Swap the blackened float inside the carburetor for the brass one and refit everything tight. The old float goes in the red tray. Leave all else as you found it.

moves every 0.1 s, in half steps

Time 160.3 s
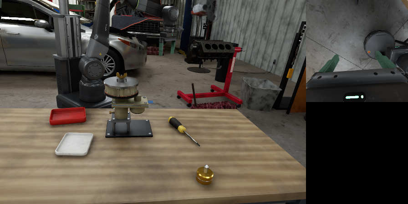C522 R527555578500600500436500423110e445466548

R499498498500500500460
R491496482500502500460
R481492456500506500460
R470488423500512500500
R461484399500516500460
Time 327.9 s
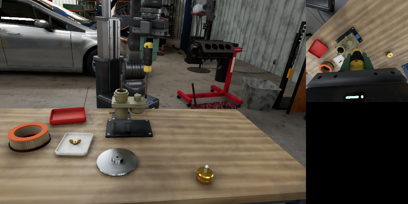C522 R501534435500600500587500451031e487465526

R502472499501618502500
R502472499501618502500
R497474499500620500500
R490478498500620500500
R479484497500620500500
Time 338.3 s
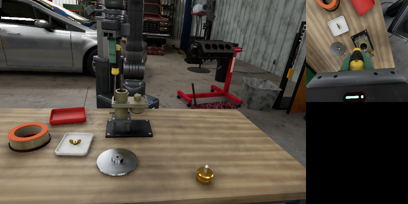C522 R472538431500600500521500598031e482465522

R501512502498492501500
R500508504498454501500
R500506504500410500500
R500506504502388499500
R500506504502384499500
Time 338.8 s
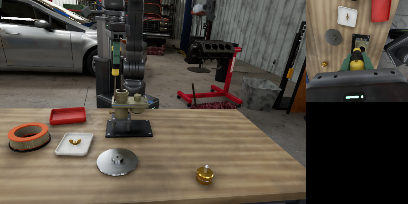C522 R472539432500600499457501590031e482465523

R498506505500384500500
R498506505500384500500
R498506505501384502500
R497506504501384502500
R496506502503384501500
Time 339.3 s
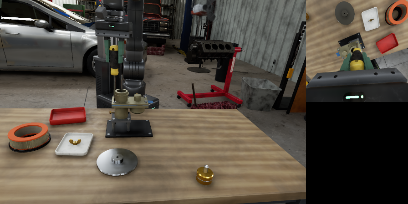C522 R472539432501600499400501506031e482465524

R496506502503384501500
R496506502501384502500
R496506502501382502500
R497506499501382502500
R497506499501384502500
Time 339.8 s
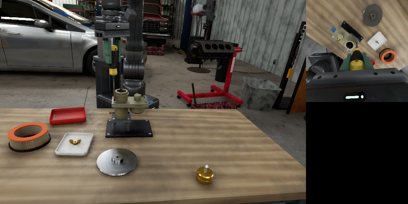C522 R471539432501600500447500415031e482465523

R499506498501384502500
R499506498501384502500
R501506497501384502500
R501506497501384502500
R502506499501384502500
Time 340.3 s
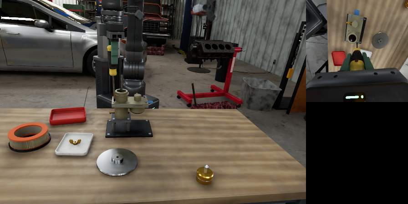C522 R471539431501600501549500413031e482466521

R502506499501384502500
R502506499498382501500
R503504501500390500500
R503498501501432502500
R501492502501482502500
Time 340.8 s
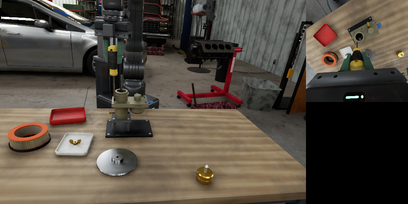C522 R471539430500600500597500476031e482466521

R499492503500542500500
R497494504498590501500
R497498504500610500500
R498498505500614500500
R500498504501614502500
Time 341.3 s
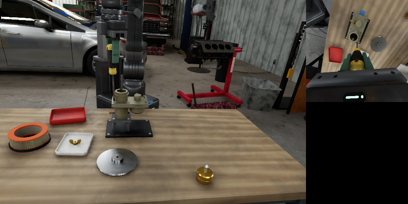C522 R470538431500600500546500411031e482466521

R501498506501614502500
R501500506500614500500
R501498506500616500500
R501498506500616500500
R503498505500616500500
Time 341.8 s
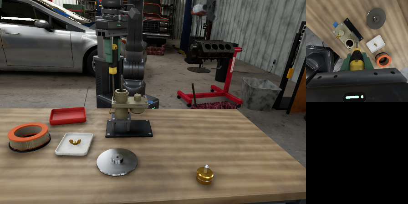C522 R471538432500600501444501417031e482465522

R504498505500614500500
R504498505500614500500
R504500505500616500500
R504498505500616500500
R505498502500614500500
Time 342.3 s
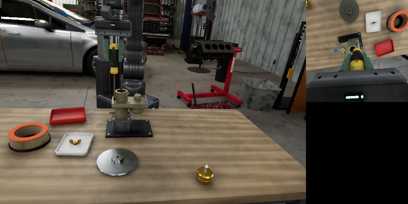C522 R472538432501600500400501509031e482465523

R504498500500614500500
R504500500500616500500
R504498500500616500500
R504498498500616500500
R503498496500616500500
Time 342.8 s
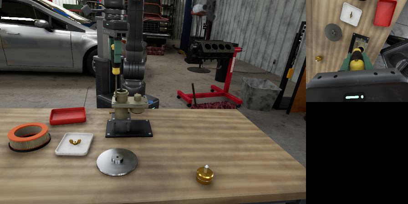C522 R472538432501600500460500592031e482465523

R501498497500614500500
R500500500498606501500
R501506502498568501500
R501512502500526500500
hold
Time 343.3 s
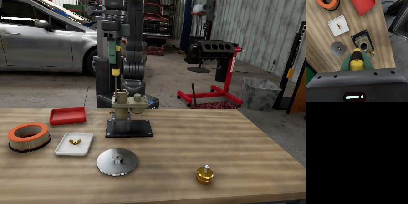C522 R472538431500600499522501598031e482465522

R501508502
hold
hold
R501508502501452502500
R502508504501404502500
R500508504500384500500
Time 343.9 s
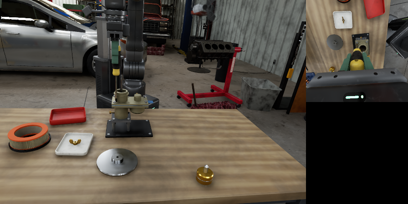C522 R473538431500600499489501599031e482465523

R498508505500382500500
R498508505500382500500
R500508504501382502500
R499508503501382502500
R497508504503382501500
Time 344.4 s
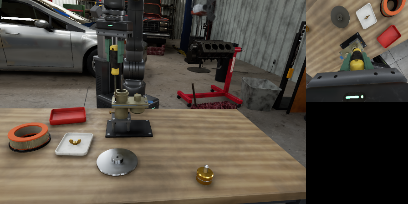C522 R472538432500600499407501537031e482465524

R496508502502382499500
R496508502501382502500
R498508501501382502500
R498508501501384502500
R497508499501384502500
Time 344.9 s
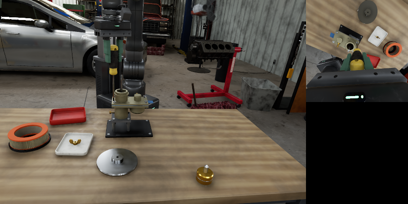C522 R471538432501600499430500429031e482465523

R497508499501382502500
R499508498501382502500
R499508498501382502500
R499508498501382502500
R501508497501382502500
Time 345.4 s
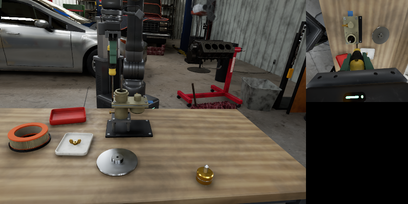C522 R471538431501600500519500402031e482465522

R502508499501382502500
R502508499501382502500
R502508499501382502500
R502506499501390502500
R503500501501430502500
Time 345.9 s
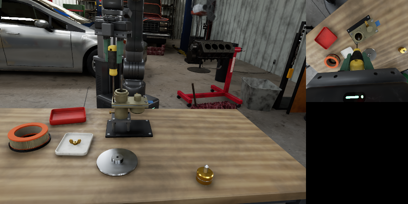C522 R471538430500600500594500467031e482466521

R501494502501480502500
R499494503500542500500
R497496504500590500500
R495498504501610502500
R496498506502614504500
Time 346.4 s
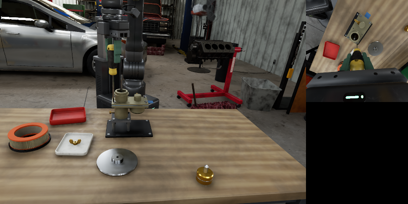C522 R471538430501600500564499423031e482466521

R497498508502614504500
R497498508502614504500
R501498506500616500500
R503498505500616500500
R503498505500614500500
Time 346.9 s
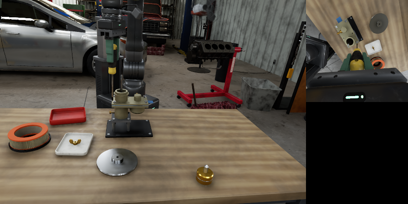C522 R471537432500600501463501407031e482465522

R503500505500614500500
R503498505500616500500
R504498505500616500500
R506498504500614500500
R505498502500614500500
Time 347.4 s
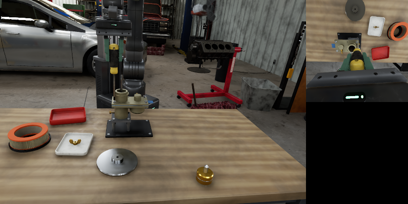C522 R471537432500600500401500487031e482465523

R505498502500616500500
R505500502500616500500
R504500500500616500500
R504498500500616500500
R502498499500614500500
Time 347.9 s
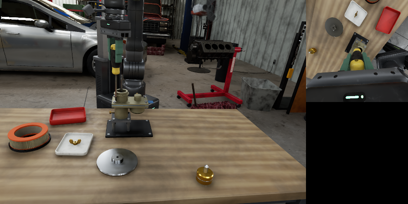C522 R472537432500600500442500581031e482465523

R502498499500614500500
R502498499498616501500
R502500499498608501500
R500506500498568501500
R500512500
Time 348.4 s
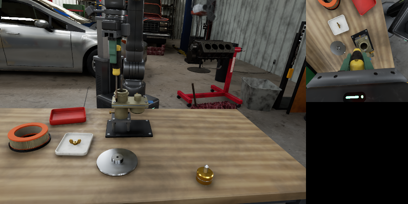C522 R473538431501600499521501598031e482465523

R499510503501504502500
R499502503
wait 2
R499504503
R499506503501492502500
R500506504501452502500
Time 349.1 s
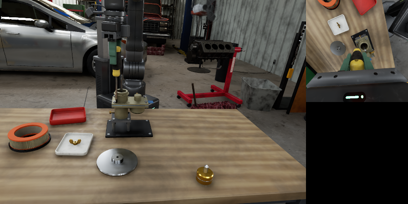C522 R473539431501600499516501599031e482465522

R498506505501408502500
R499506507501386502500
R497506508502384504500
R496506506502384504500
R496506506502382504500
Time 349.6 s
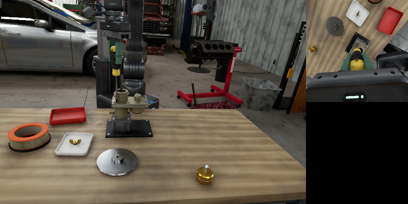C522 R472539432502600498424502565031e482465524

R495506504502382504500
R494506505502382504500
R494506505503382505500
R494506505501382506500
R493506503501384506500
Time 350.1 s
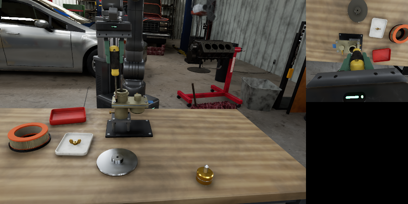C522 R472539432504600499407503464031e482465523

R492506502502384508500
R493506499499382507500
R495504498498382505500
R495504498498384505500
R496504497498384505500
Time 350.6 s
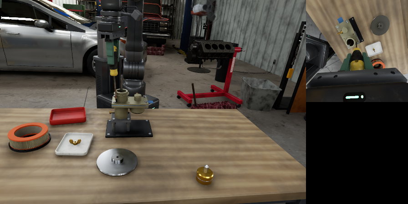C522 R471539432502600501487502401032e482466522

R498504496497382504500
R498504496497382504500
R500504496497382504500
R501504497497382504500
R504504498498384501500
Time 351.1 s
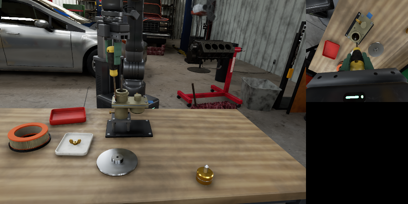C522 R471539431500600501581500441031e482466521

R502502499498392501500
R503496501499430503500
R501490502499480503500
R501490502498542501500
R497494504500590500500
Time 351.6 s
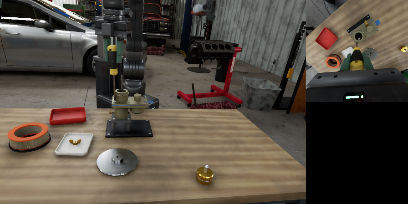C522 R471538430499600500590501456031e482466521

R497498504500610500500
R498498505500614500500
R500498504500616500500
R501498506500616500500
R501500506500614500500
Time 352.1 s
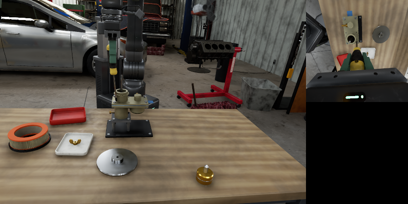C522 R471538431500600501505501400031e482465522

R501500506500614500500
R501498506500616500500
R503498505501616502500
R503498505501616502500
R504500503501614502500
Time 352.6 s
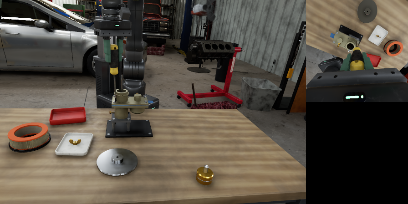C522 R471538432501600500415501448031e482465523

R504500503499614503500
R504498503499616503500
R504498503500616500500
R503498501500614500500
R504500500500614500500
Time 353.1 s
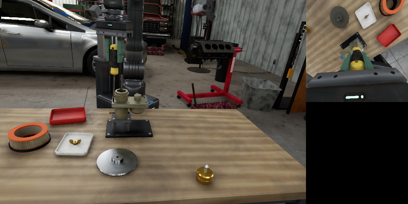C522 R472538432500600500413501549031e482465523

R504498500500616500500
R504498498500616500500
R502498499500616500500
R502498499500616500500
R502500499500606500500
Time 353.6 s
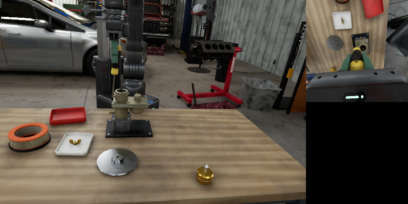C522 R472538431500600500501500600031e482465523

R502506499498566501500
R500512500498526501500
R501508502
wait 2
R501506502
R501506502500490500500
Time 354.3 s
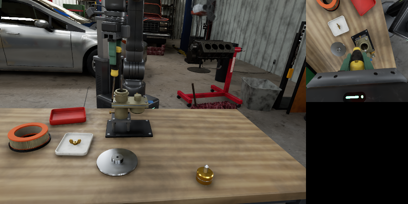C522 R473539431499600499522501598031e482465522

R500506504502452499500
R500506504502410499500
R500506504500388500500
R500506504499382498500
R500506504499382498500
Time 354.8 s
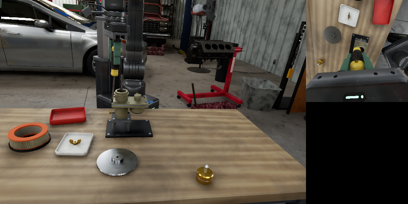C522 R472539432500600500448500586031e482465523

R499506503499382498500
R499506503499382498500
R498506501499382498500
R500506500501382497500
R500506500501382497500
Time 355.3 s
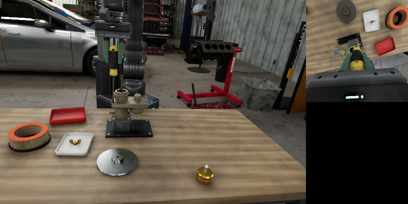C522 R471539432499600500400499496031e482465523

R501506502501382497500
R501506502501382497500
R501506502502382499500
R501506502504382498500
R500506500504382500500
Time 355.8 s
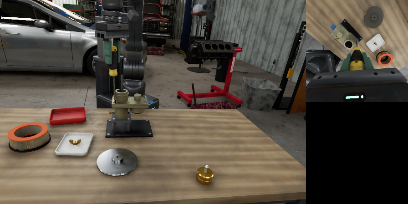C522 R470539431500600499456499410031e482465523

R502506499504382500500
R503506501503382501500
R503506501503382501500
R503506501504382503500
R503506501504384503500
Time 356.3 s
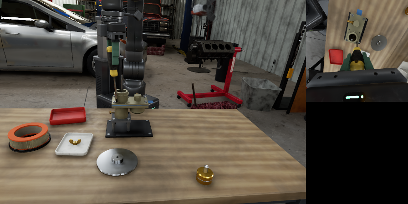C522 R471539430501600500558499419031e482466521

R501506502501384502500
R503506501501390502500
R501500502501428502500
R501494502501480502500
R499492503501542502500
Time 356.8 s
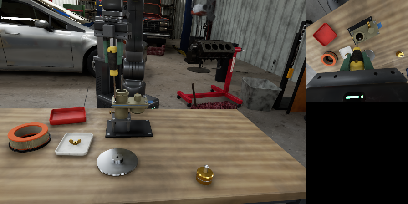C522 R471539430500600500597500476031e482466521

R500494504501590502500
R498498505500610500500
R498498505500614500500
R498498505500614500500
R500498504500614500500
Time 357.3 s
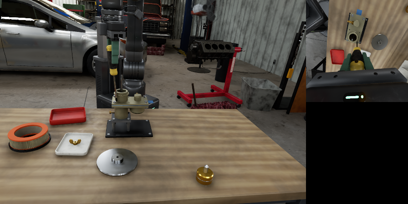C522 R471538431500600501537500407031e482466521

R501498506500616500500
R501498506500616500500
R501498506500616500500
R503498505500614500500
R504498505501614502500
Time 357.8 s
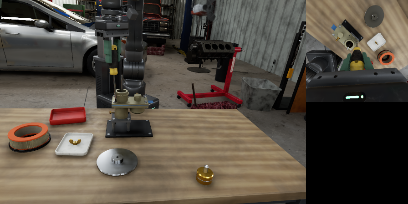C522 R471538432501600500436501423031e482465523

R504500505501616502500
R504500505500616500500
R504498503500614500500
R504498503500614500500
R505498502500616500500
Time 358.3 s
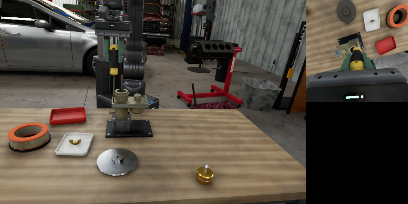C522 R472538432500600500400500509031e482465523

R504498500500616500500
R504498498500616500500
R504500498500614500500
R504498498498614501500
R502498499498616501500
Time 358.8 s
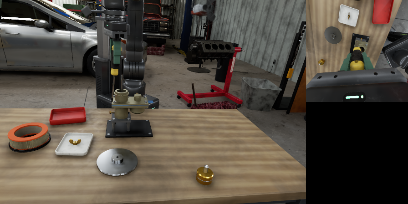C522 R472538432500600500460500592031e482465523

R500500500500608500500
R500506500500568500500
R500510500
R501508502500504500500
hold
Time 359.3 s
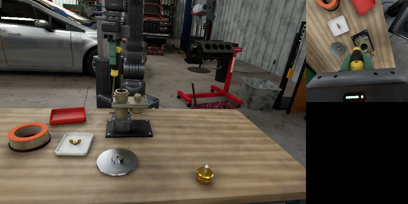C522 R472539431500600500521500598031e482465522

hold
R501508502
R501508502500492500500
R502508504500452500500
R500508504500408500500
R500508504500386500500
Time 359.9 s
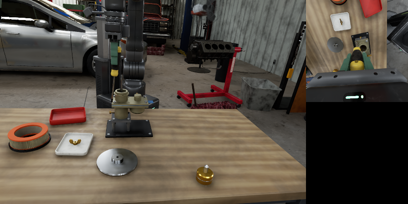C522 R472539432500600500488500599031e482465522

R500508504499382498500
R499508503499382498500
R499508503499382498500
R499508503499382498500
R499508503499382498500
